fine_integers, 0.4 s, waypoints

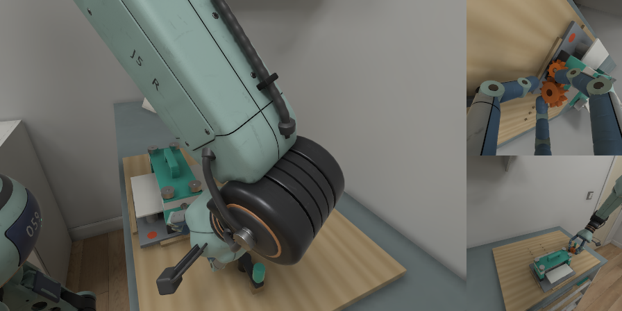R 390 -222 928, -6 65 -76, 3 76 65, 29, tips 0 -16 144, 24 10 147, -23 9 146. Base. Camera 308 -504 1237, 37 79 -49, 91 -41 3
38977,-22185,92848,-39,-28827,-10668,2901,0,-1646,14438,2441,1002,14662,-2300,893,14644,0,0,0

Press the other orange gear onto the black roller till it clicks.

37729,-21242,92382,-196,-29234,-11550,1347,0,-1660,14374,1530,892,14437,-1405,853,14373,16,-1,0
